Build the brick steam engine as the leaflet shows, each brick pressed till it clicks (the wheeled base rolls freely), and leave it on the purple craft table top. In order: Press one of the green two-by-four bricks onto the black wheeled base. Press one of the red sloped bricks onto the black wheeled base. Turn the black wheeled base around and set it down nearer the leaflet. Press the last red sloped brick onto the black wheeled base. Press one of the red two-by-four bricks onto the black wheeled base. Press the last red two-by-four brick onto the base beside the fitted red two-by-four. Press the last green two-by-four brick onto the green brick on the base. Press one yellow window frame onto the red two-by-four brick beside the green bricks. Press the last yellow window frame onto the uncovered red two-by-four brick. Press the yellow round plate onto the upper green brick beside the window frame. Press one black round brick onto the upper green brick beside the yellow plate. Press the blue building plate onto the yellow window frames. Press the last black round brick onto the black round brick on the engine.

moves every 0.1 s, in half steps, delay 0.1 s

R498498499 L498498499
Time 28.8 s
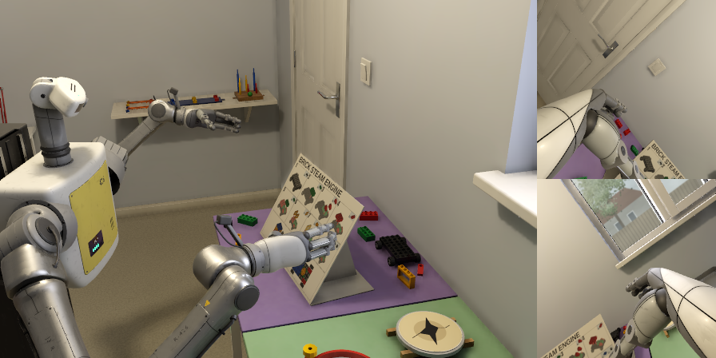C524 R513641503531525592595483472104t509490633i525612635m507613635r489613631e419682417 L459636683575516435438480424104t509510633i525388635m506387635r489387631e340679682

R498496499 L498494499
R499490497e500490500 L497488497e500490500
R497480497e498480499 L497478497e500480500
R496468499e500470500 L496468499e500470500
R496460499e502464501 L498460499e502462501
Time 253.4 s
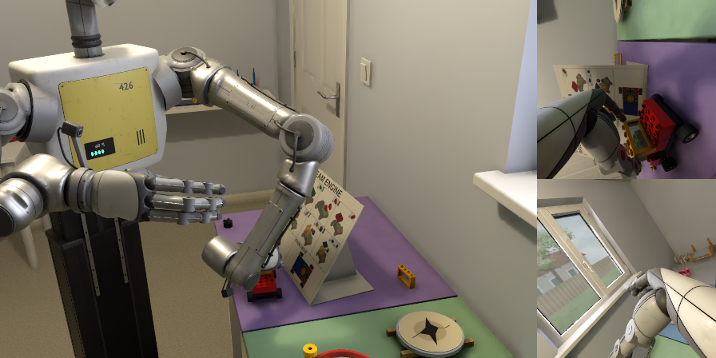C524 R472580431585525547552483416104t509490633i525612635m507613635r489613631e344621431 L490695561490559580401499488050t511495633i515407635m507452571r489455562e519598535

L552464463485472494500t500501500i501497500m500500506r500501506
L555474460486468492500t500499500m500501505
L554478457484468491500
L552480457482468491500
L550482456482468489500
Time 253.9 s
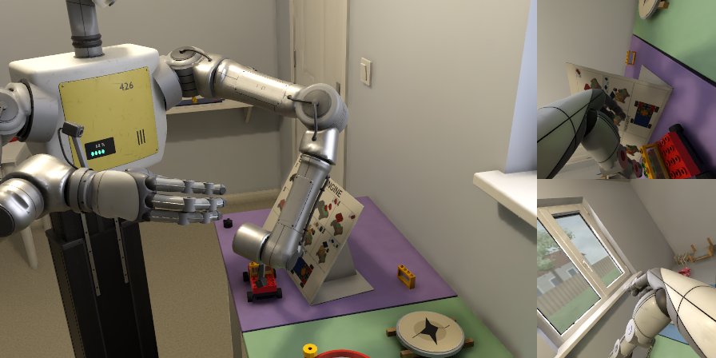C524 R472580431585525547552483416104t509490633i525612635m507613635r489613631e344621431 L503687550475569568407502464056t511498633i516400635m507453580r489457571e528584543

L550482456482468489500
L552482457484468489500
L552484457485468487500
L551484459484470485500e507484512
L553484459484470485500e505486510
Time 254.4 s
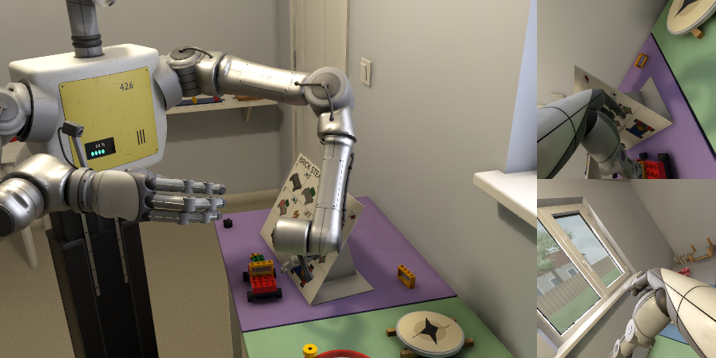C524 R472580431585525547552483416104t509490633i525612635m507613635r489613631e344621431 L516683537466581547422504438056t511498633i516400635m507453580r489457571e532578550

L555486460484470485500e504490507
L557488462484470483500
L559490467487470482500
L562492472487470482500
L563494476487472482500
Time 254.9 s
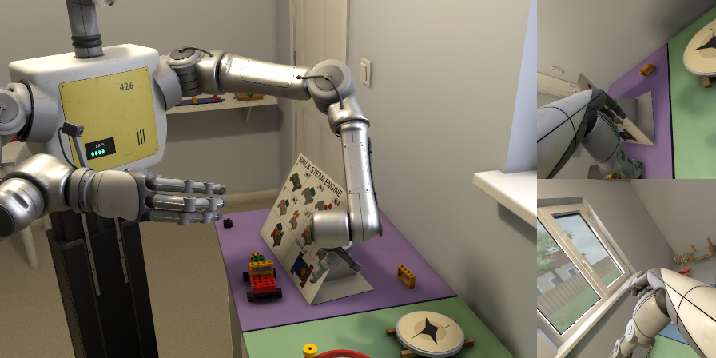C524 R472580431585525547552483416104t509490633i525612635m507613635r489613631e344621431 L531680525468591526443504418056t511498633i516400635m507453580r489457571e534575553

L564496479487472482500
L566500488487472480500
L568504497488472478500
L567508505490472476500
L566510511492472477500
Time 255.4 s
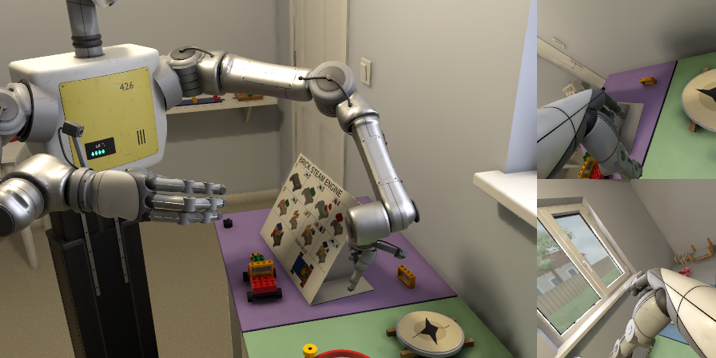C524 R472580431585525547552483416104t509490633i525612635m507613635r489613631e344621431 L550680520480598509467502406056t511498633i516400635m507453580r489457571e535576555

L563512520493472475500
L560514530493472475500
L555512539493474475500
L549510545495476474500
L543512554498474472500
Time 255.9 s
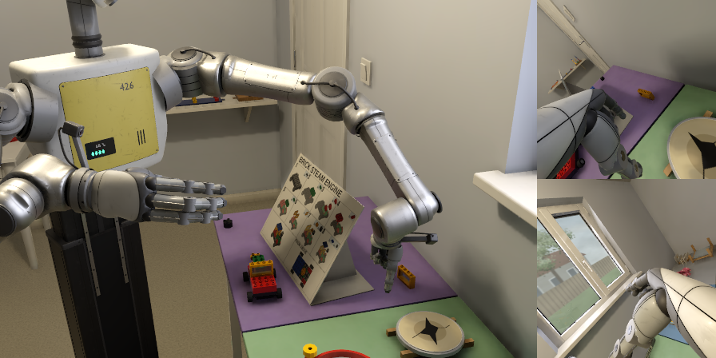C524 R472580431584525547552483416104t509490633i525612635m507613635r489613631e344621431 L568684525501600499493500400056t511498633i516400635m507453580r489457571e536580559

L535512558499474473500
L532510561499476473500
L527510564501476473500
L522510567503476474500
L519510566506476473500
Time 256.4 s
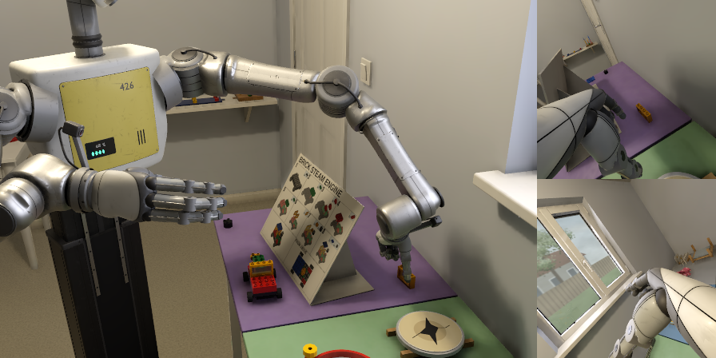C524 R472580431584525547552483416104t509490633i525612635m507613635r489613631e344621431 L579687540526597502516498401056t511498633i516400635m507453580r489457571e538581567

L519512566508476473500e499516504
L517514565510478474500e497520497
L512522560509480476500
L505532556508484479500
L498540543506490487500e494552507
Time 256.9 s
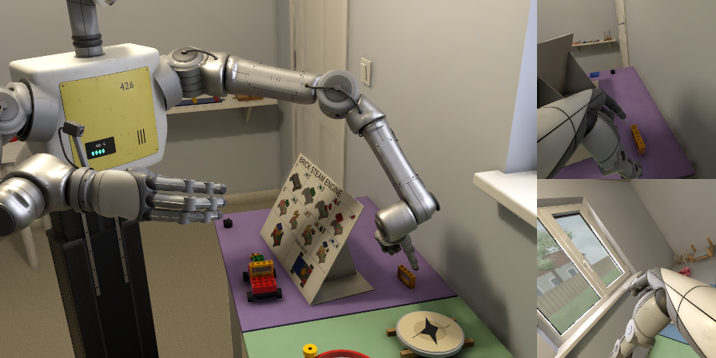C524 R472580431584525547552483416104t509490633i525612635m507613635r489613631e344621431 L585691558546587515536498407056t511498633i516400635m507453580r489457571e539584570

L492540527e493550509
L492528514501498498500
hold
hold
L498496499
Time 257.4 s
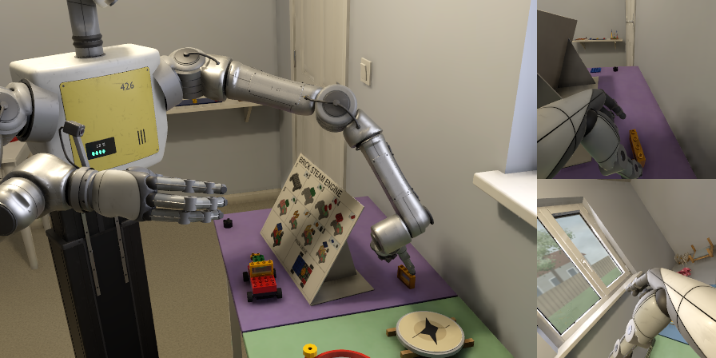C524 R472580432584525547552483416104t509490633i525612635m507613635r489613631e344621431 L584700565550584520540498409056t511498633i516400635m507453580r489457571e538592571

hold
hold
hold
L498496499
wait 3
L505518504t501496500i500503500
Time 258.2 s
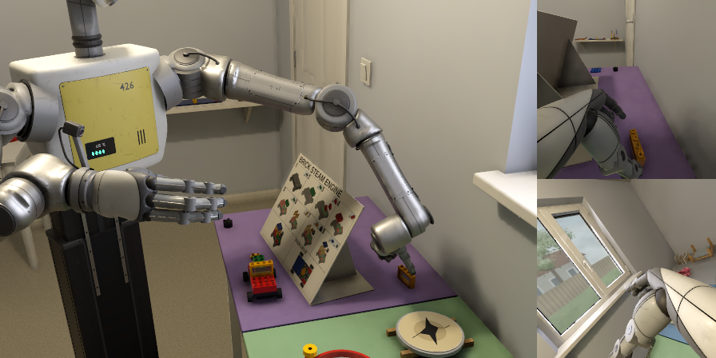C524 R472580431584525547552483416104t509490633i525612635m507613635r489613631e344621431 L584699564550584520540498408056t511498633i516400635m507453580r489457571e538592571

L512536508t501493500i500505500
L514542508i500505500
L514534508t501494500i500505500
L509524507t501494500i500505500
L503514503i500505500
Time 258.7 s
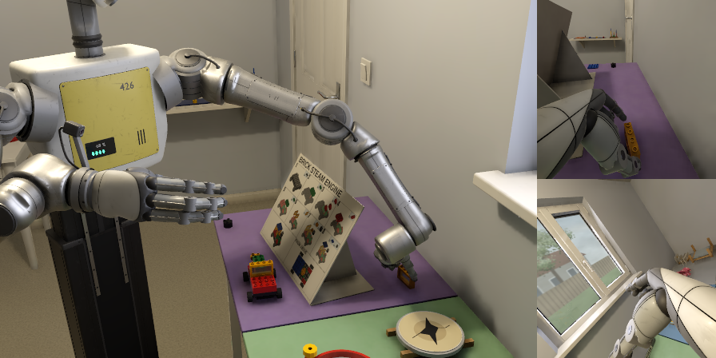C524 R472580431584525547552483416104t509490633i525612635m507613635r489613631e344621431 L588708566550584520540498409045t512491633i516406635m507453580r489457571e535601569

L499506502t501495501i500505500
Li500501500
Lt500487499i501514499m500500499r500500499
Lt502471495i503530495m500500497r500500497
Lt503459489i504542489m500500496
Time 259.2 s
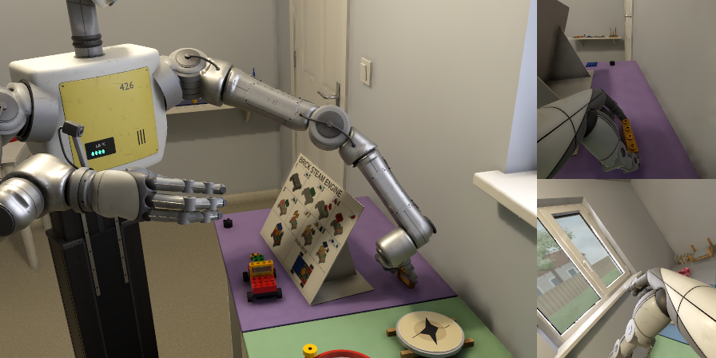C524 R472580431585525547552483416104t509490633i525612635m507613635r489613631e344621431 L588710566550584520540498408038t513486634i516411635m507453580r489457571e534604569

Lt503460489i504541489r500500497
Lt504459489i505541489m500500497r500500497
Lt503459489m500500497r500500497
Lt503460488i505542488m500500497r500500497
Lt503460488m500500497r500499497
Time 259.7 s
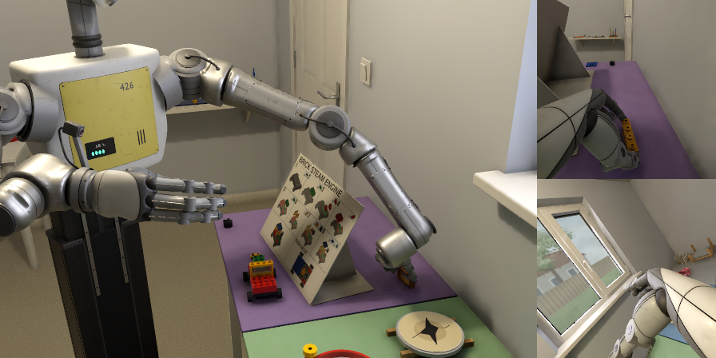C524 R472580431584525547552483416104t509490633i525612635m507613635r489613631e344621431 L588710566550584520540498408036t513484634i517412635m507453574r489456565e534604569

L498494499t503460488m500500497r500499497
L493476490t503460489m500500497
L488454478t503460489m500500497r500499498
L479438457499496504500t503460489m500499498
L472432440498488508500t503460489m500499498r500498499
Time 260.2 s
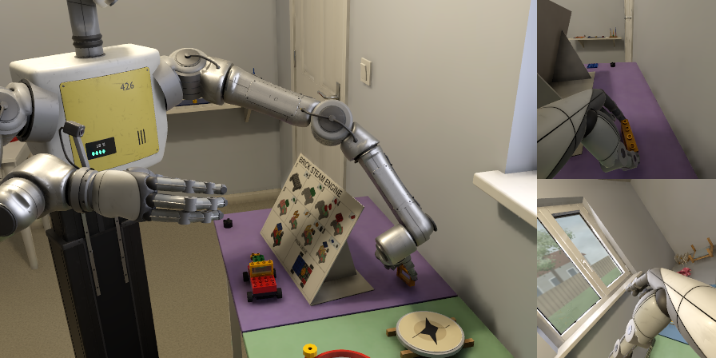C524 R472580431584525547552483416104t509490633i525612635m507613635r489613631e344621431 L587705564551584520540498408036t513485634i514412635m507453569r489455561e535599569

L465434432495480511500t502460489m500499499
L464440429494476513500t502460489
L462446429492472512500t502460489
L458448428493472510500t502460489
L452450434493472509500t502460489
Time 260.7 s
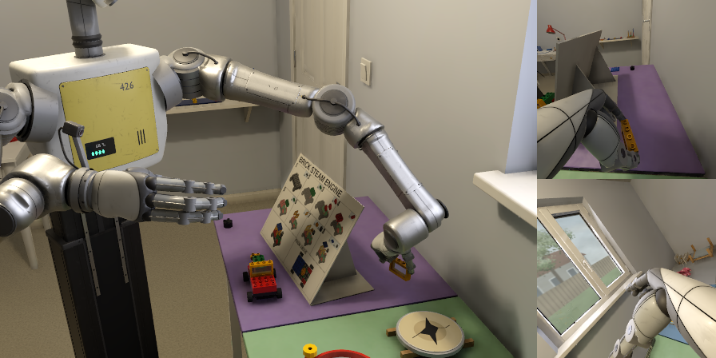C524 R472580431584525547552483416104t509490633i525612635m507613635r489613631e344621431 L579689546539589524555498417037t513485634i514412635m507452568r489453560e536591563

L442454440493470509500t501460489
L432462453494468507500t501460489
L420472467494468505500t501460488
L413482483497468503500t501460488
L411492499497468503500t501460488
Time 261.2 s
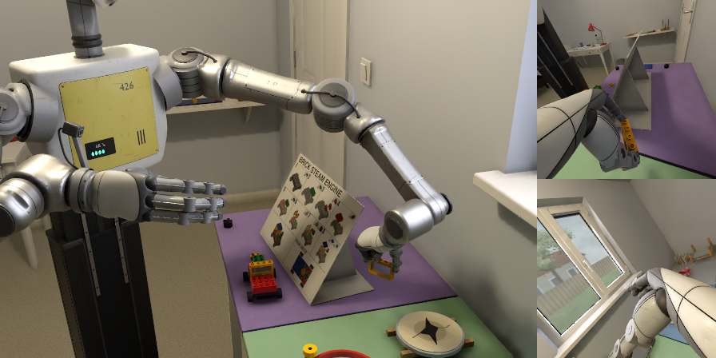C524 R472580431584525547552483416104t509490633i525612635m507613635r489613631e344621431 L562679531526592527576498435037t513485634i514412635m507452568r489453560e536586561

L409502513498468501500t500460489e511494534
L408506522499468502500t500460489e510498536
L412508525501466502500t500460489e508502536
L414510525504466501500t500460489e507510535
L414510525504466499500t499460488e506512531
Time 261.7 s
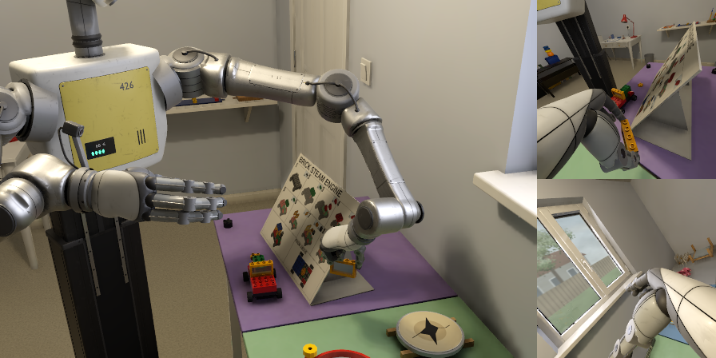C524 R472580431584525547552483416104t509490633i525612635m507613635r489613631e344621431 L536679534516593534593497462037t513485634i514412635m507452568r489453560e539584572

L414510525506466500500t499460488
L418510526508464500500t499460488
L419512527508464500500t499460488
L422510525508466500500t499460488
L424512526510466501500t498460488
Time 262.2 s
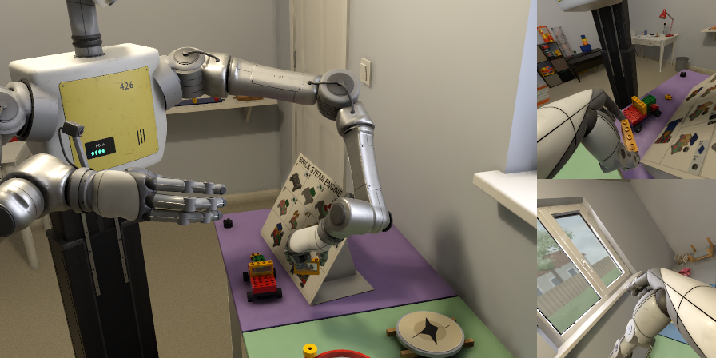C524 R472580431584525547552483416104t509490633i525612635m507613635r489613631e344621431 L516681540507590543599497489037t513485634i514412635m507452568r489453560e540586579

L426514525512466501500t498460489
L428520525512466501500t498460488i507542488
L435532525510474501500t498460488
L443546525508482502500t498460488
L458546521504490501500t498460489
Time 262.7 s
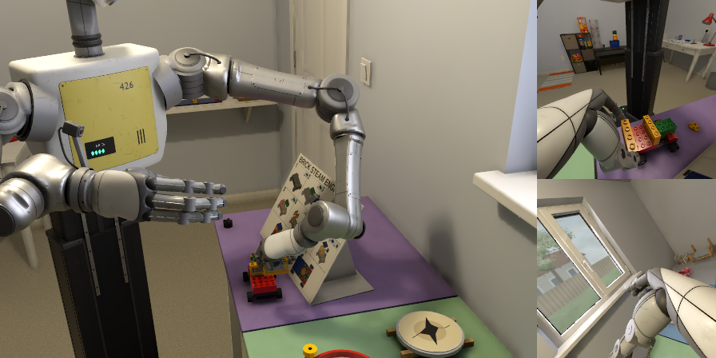C524 R472580431584525547552483416104t509490633i525612635m507613635r489613631e344621431 L497686546494585552599497517037t513485634i515412635m507452568r489453560e540591585

L473538513t498460489
L486522506t497460488
Lt497460488
Lt497460488
L499498502t497460489
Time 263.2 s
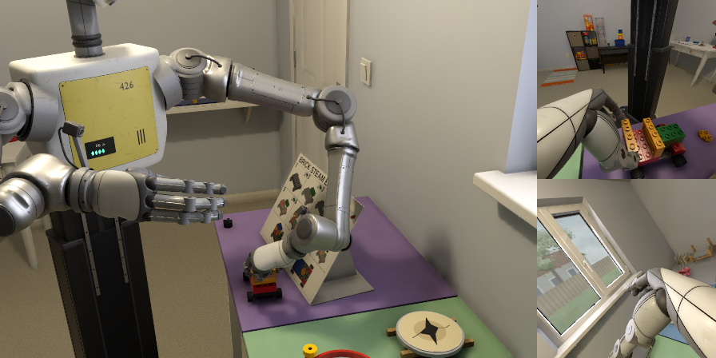C524 R472580431584525547552483416104t509490633i525612635m507613635r489613631e344621431 L490694549491584553598497521037t513485634i516412635m507452568r489453560e538597585

L499500502t497460488
L499502502501500502500t497460488
L499506504501500504500t497460488
L499506504t497460488
Lt497460488
L500502500t497460489
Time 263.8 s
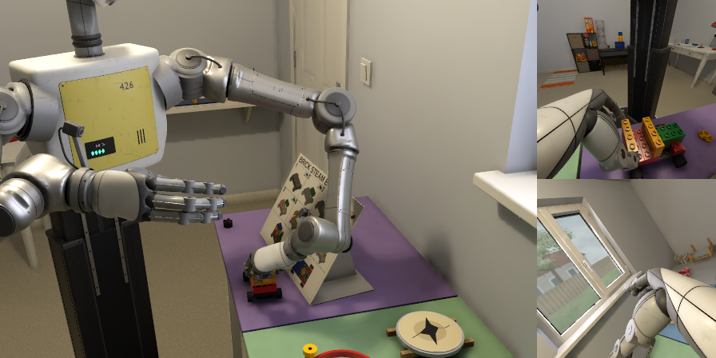C524 R472580431584525547552483416104t509490633i525612635m507613635r489613631e344621431 L490696550489584554598499521037t513485634i516412635m507452568r489453560e538598585

L500504500t497460489
L499504502t497460488
L499504502t497460488
Lt497460488
Lt497460489
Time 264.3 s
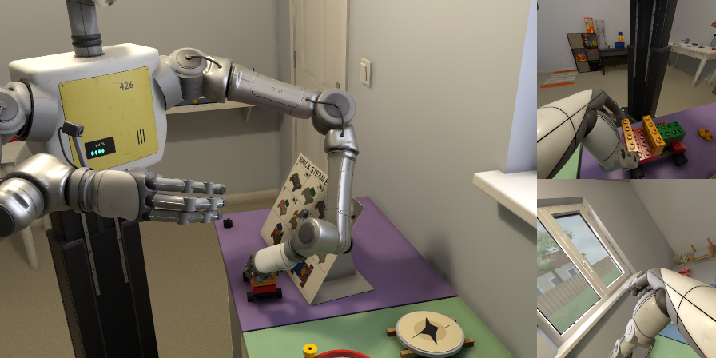C524 R472580431585525547552483416104t509490633i525612635m507613635r489613631e344621431 L491696550489584554598499521037t513485633i516412635m507452568r489453560e538599585

Lt497460489
Lt496460488
L497502503501500498500t496460488
L495504503500500492500t496460489
L495506503499500487500t496460488
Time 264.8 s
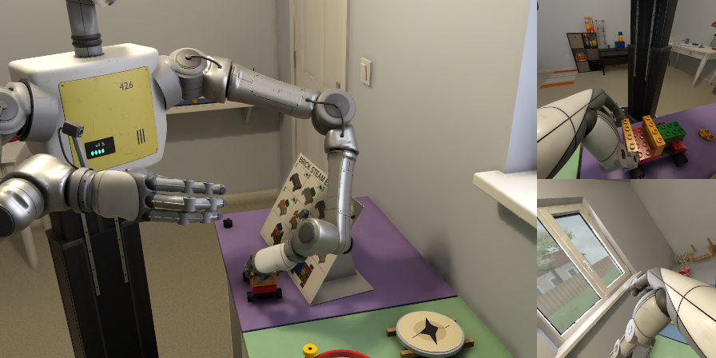C524 R472580431585525547552483416104t509490633i525612635m507613635r489613631e344621431 L491696550490584554598498521037t513485633i516412635m507452568r489453560e538599585

L495506503499500487500t497459489
L496506505500500494500t497460489
L505506506497500510500t497459489
L511506505496500522500t497459489i505541489
L509506507496500522500t497459489
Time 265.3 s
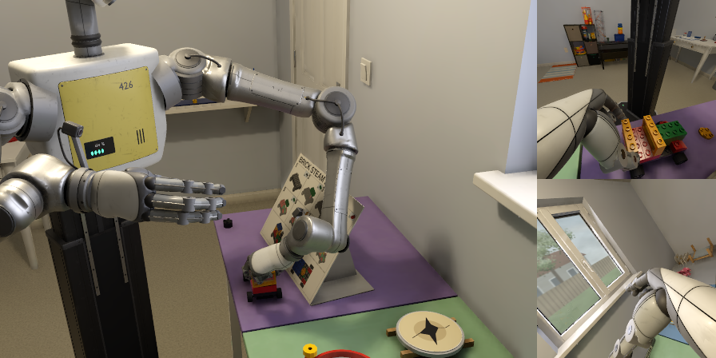C524 R472580431585525547552483416104t509490633i525612635m507613635r489613631e344621431 L490697549493584553598495521037t513485633i516412635m507452568r489453560e538598585

L505506506499500512500t496460489
L497506503501500496500t496460489
L489506503503500482500t497460489
L487504501503500482500t497461489
L493504502501500490500t497461489
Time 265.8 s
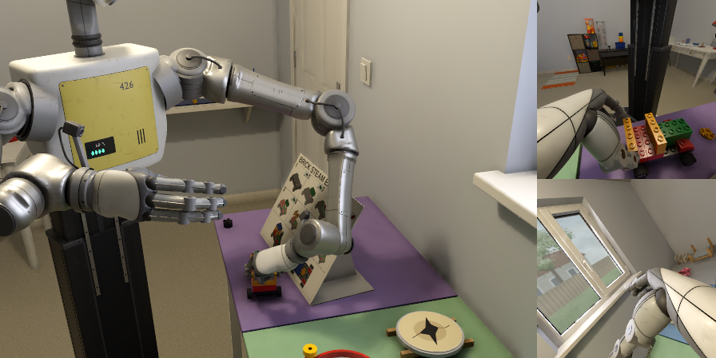C524 R472580431585525547552483416104t509490633i525612635m507613635r489613631e344621431 L491698550491584553598497522036t513484633i521412636m507452568r489453560e538599585

L501502504499500504500t498460489i499540488
L507502506497500516500t498459489
L507504504497500518500t499460489
L505506504497500512500t499460489i503541488
L499506504499500498500t499460489
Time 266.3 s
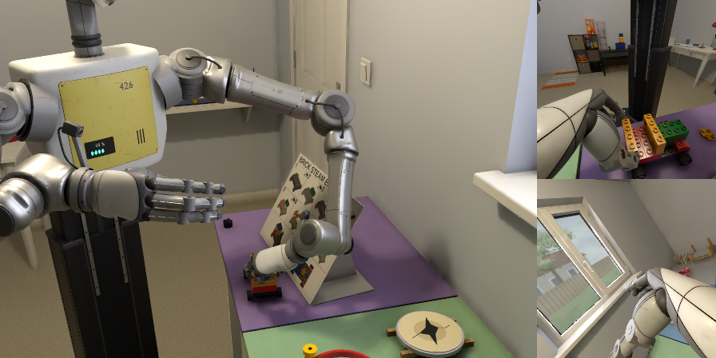C524 R472580431585525547552483416104t509490633i525612635m507613635r489613631e344621431 L491697550487584553598502522037t513485633i517412635m507452568r489453560e538600586

L493504502501502488500t499460489
L491502502502502486500t499460489
L495502503500500492500t499460489
L499502502500500500500t500460489
L501502502498500506500t500459489i500540489
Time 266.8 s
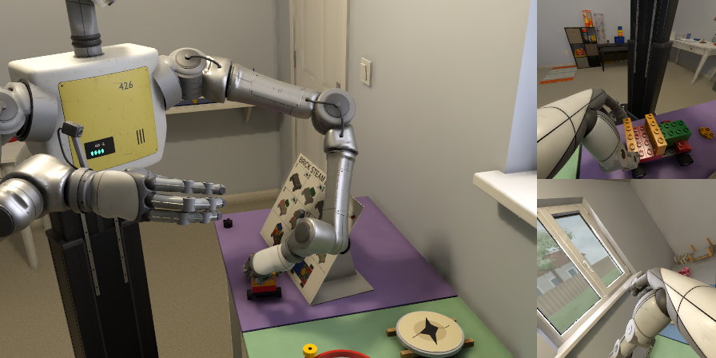C524 R472580431585525547552483416104t509490633i525612635m507613635r489613631e344621431 L490698550493584553598495521037t513485633i521413636m507452568r489453560e538599584

L501502502498500506500t500459489
L501502504499500504500t501460489
L501502504t501460489i502541488
Lt501460489
Lt501460489
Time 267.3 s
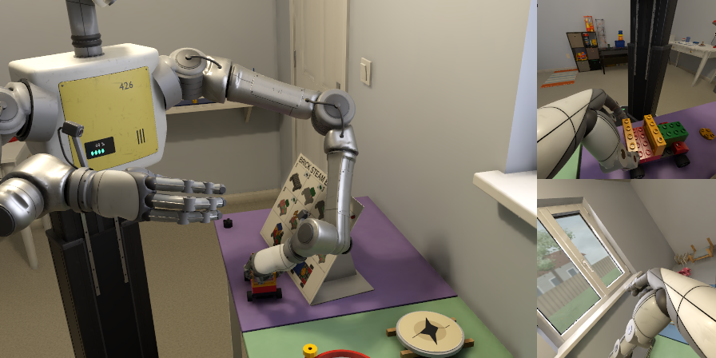C524 R472580431585525547552483416104t509490633i525612635m507613635r489613631e344621431 L491697550490584553598498521037t513485633i518412635m507452568r489453560e538599585

Lt501460489
Lt501462490i503539489
Lt500481497i501520497
L499502502t500501500i500500501
L499500502i500499500
hold
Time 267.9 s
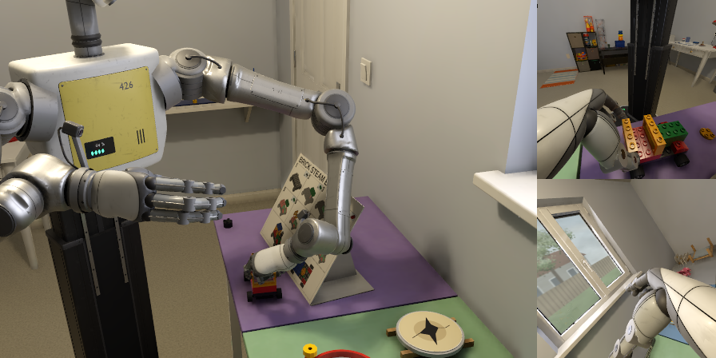C524 R472580431585525547552483416104t509490633i525612635m507613635r489613631e344621431 L491697549490584553598498521040t513487633i518410636m507452568r489453560e538599585

Lt500501500
L498496501i500499500
L498484499t499505500i500496500m500500501r500501501
L500466494t498508500i499491500m500501506r500502505
L501446488t498510500i499490500m500502508r500501506e510462495
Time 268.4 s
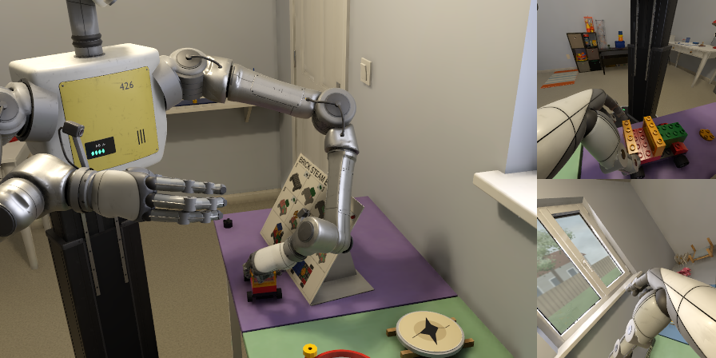C524 R472580431584525547552483416104t509490633i525612635m507613635r489613631e344621431 L491695549490584553598498521045t512490633i518406635m507452569r489454561e538599585

L502432486i499494500m500501508r500501506
L501436488t499503500i499499500m500500506r500501505
L500450492i500502500r500501504
L499470496m500500502r500501503
Li500501500
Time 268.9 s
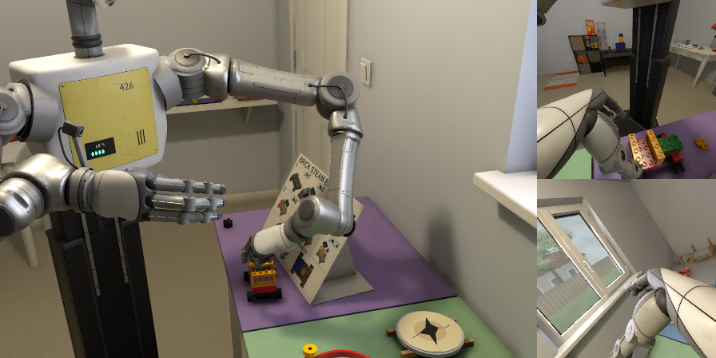C524 R472580431585525547552483416104t509490633i525612635m507613635r489613631e344621431 L491681546490584553598498521056t511498634i516400636m507453579r489456570e540589586

Lm500500501
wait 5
L499500502
hold
hold
hold
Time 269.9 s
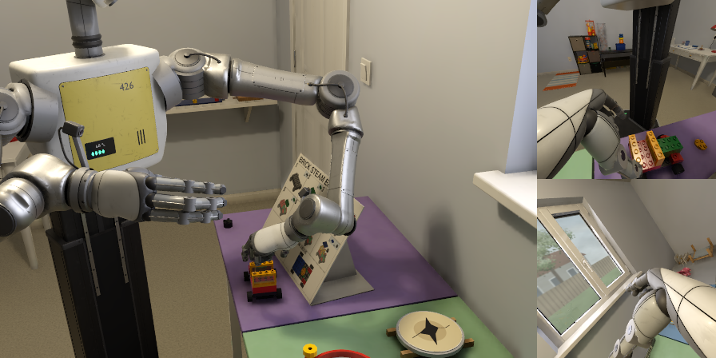C524 R472580431584525547552483416104t509490633i525612635m507613635r489613631e344621431 L491680546490584553598498521055t511498634i516400636m507453580r489457571e540588586

Li500499500
Lt500503501i500496500
Lt499507501i500491500
Lt498510500i500490499
Lt499508499i500493499
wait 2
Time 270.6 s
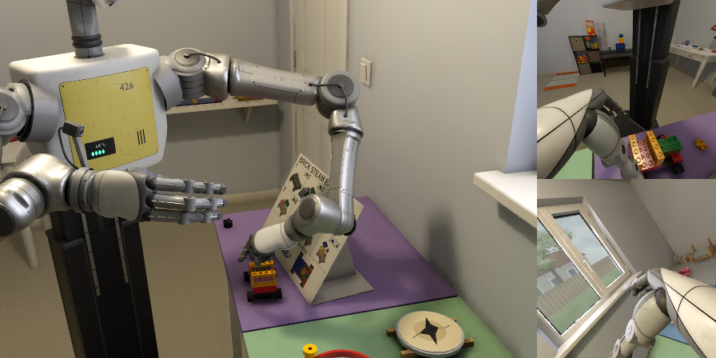C524 R472580431584525547552483416104t509490633i525612635m507613635r489613631e344621431 L491680546490584553598498521072t509509633i516389635m507453580r489457571e540588586

hold
hold
L495494509498508499500t501494501i500508501
L493488519498518499500t502490501i500511501
L489482530496528499500t502488501i500512501
L487478538496534499500t502489500i500510499
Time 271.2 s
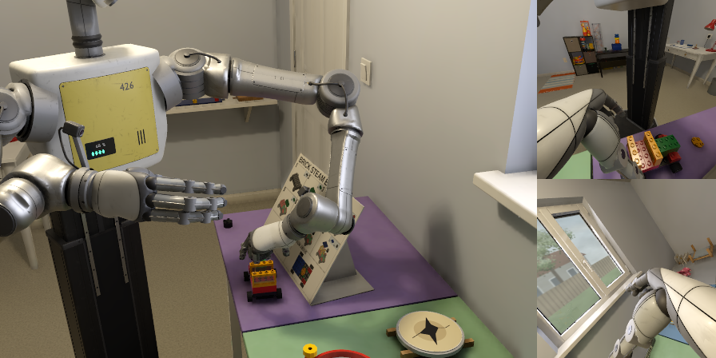C524 R472580431584525547552483416104t509490633i525612635m507613635r489613631e344621431 L491679548495585553599498513060t510502634i516398635m507453580r489457571e541586585

L488476542496536501500t502490497i500510496
L485476546498538501500t502490494i500510493
L484480547498538501500t502490491i500510490
L486486550498538501500t502491491i500509492
L486494550498538501500t502491494i501509496
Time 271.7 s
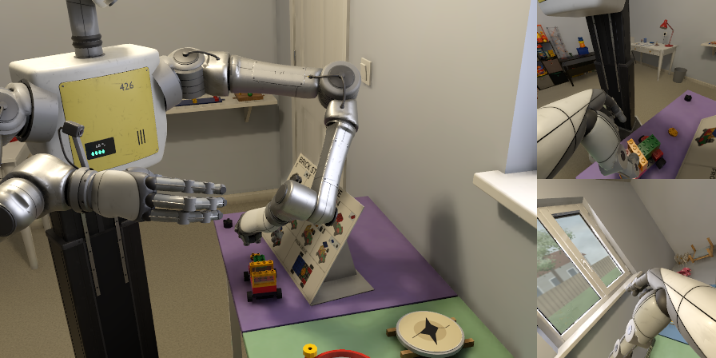C524 R472580431584525547552483416104t509490633i525612635m507613635r489613631e344621431 L488674558510587548598499482036t513486628i516414628m507453580r489457571e541582585

L485500552498538501500t501492497i500504499
L485508552497538503500t501494500i500504500
L486514550497536503500t499504503i501503499
L486518548497536503500t499495501i502512496m500500497r500500498
L488520549498538501500t499504499i500501500m500499500r500500501e495514474
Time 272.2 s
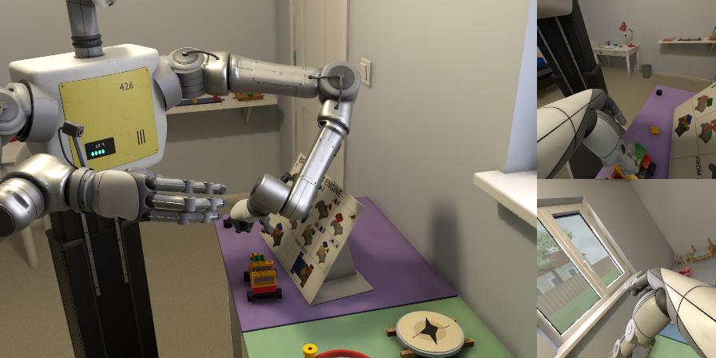C524 R472580431584525547552483416104t509490633i525612635m507613635r489613631e344621431 L485675571524589539586499450022t515477623i517424623m507453580r489457571e541582583

L488522549498538501500t500500498m500500501r500500501
L487524546497538503500t500499499
L487524546497536503500t501492498i501504499m499500500r500500499
L487524546497536503500t501485497i502513496m500500497r500500497
L487526546499536504500t500499500i500499500m500499500r499500500
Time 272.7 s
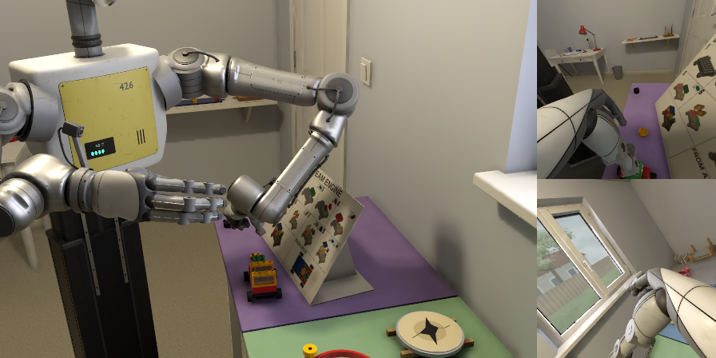C524 R472580431584525547552483416104t509490633i525612635m507613635r489613631e344621431 L483682583533591526564499423019t516475622i518426623m507453580r489457571e540588577

L489526547499538504500i499494502m500500501r500500501
L489526545499538504500m500500502
L489526545499538504500
L489526545499536504500
L489526545501536504500e481552493
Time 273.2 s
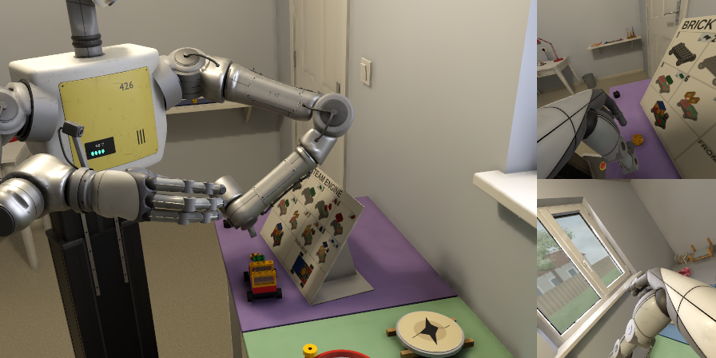C524 R472580431584525547552483416104t509490633i525612635m507613635r489613631e344621431 L480690595537592511530499405018t516473622i518425624m507453580r489457571e535601571

L490530541501538504500e481558507
L493532538501538504500e481558522
L495534532499534504500e482552526
L499538525499528502500e482544513
L502542513499518502500
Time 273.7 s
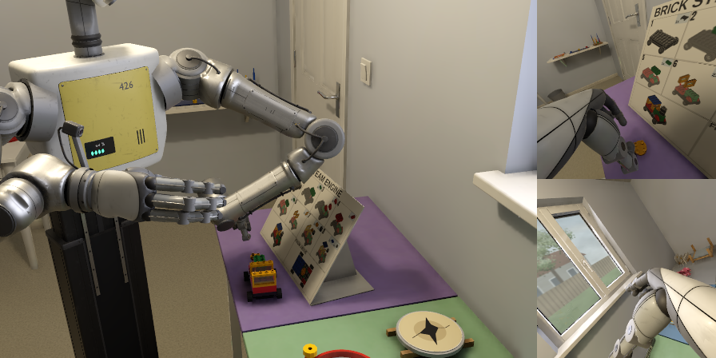C524 R472580431584525547552483416104t509490633i525612635m507613635r489613631e344621431 L479698604535594500500500400018t516474622i518425624m507453580r489457571e531614574

L505540504
L504524501
hold
hold
hold
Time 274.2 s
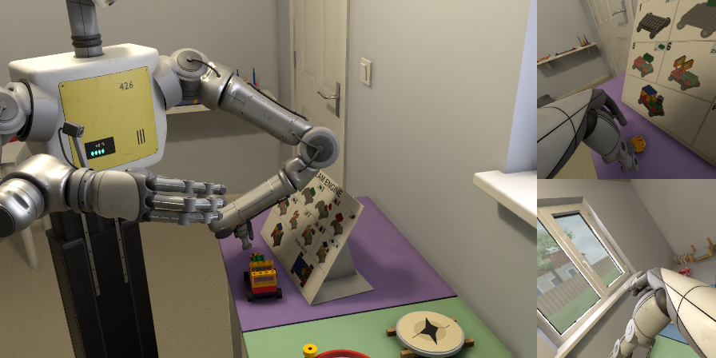C524 R472580431584525547552483416104t509490633i525612635m507613635r489613631e344621431 L480706605534594497492500400018t516474622i517425624m507453580r489457571e528619575

L504522499e499508516
L511542499e496516534
L512546501e496516528
L512540501500500500500e494512513
L508528500
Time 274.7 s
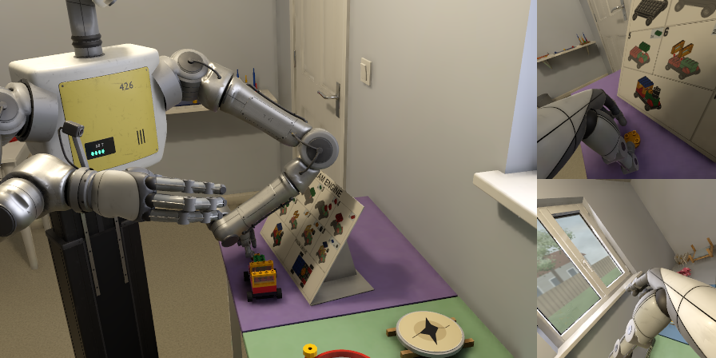C524 R472580431584525547552483416104t509490633i525612635m507613635r489613631e344621431 L482714605534594497492500400018t516474622i517425624m507453580r489457571e528621580

L504516501
L500508500
hold
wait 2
Lt500497500i500503500
L499500502t501495500i501505500
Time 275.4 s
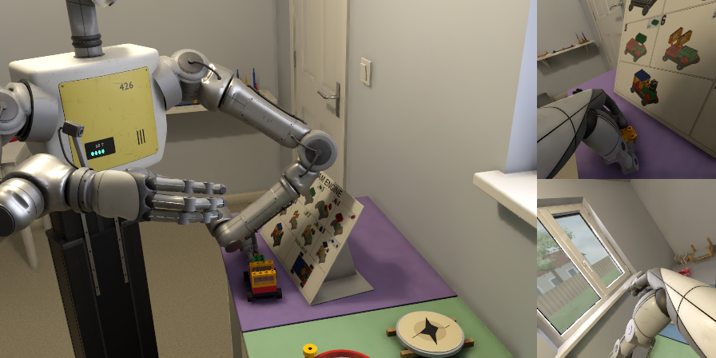C524 R472580431584525547552483416104t509490633i525612635m507613635r489613631e344621431 L483717605534594497492500400018t516474622i517425624m507453580r489457571e527623581

hold
Lt501495500i501505500
Lt500499500i500501500
Lt500496499i500504498m500500498r500500499
Lt500495499m500500496r500500497
Lt500494498i500506498
